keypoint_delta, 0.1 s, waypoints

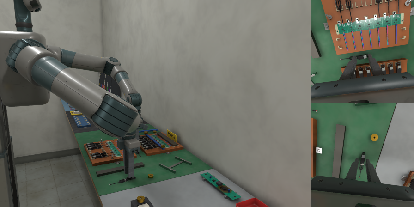R -109 530 961, 1 100 0, 49 0 -87, 27. L -110 530 1274, 0 100 0, -42 0 91, 44. Base. Camera 565, 0 22 98, 100 -1 0

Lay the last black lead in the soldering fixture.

R501511499 L502511501499500500500500501 B501500500
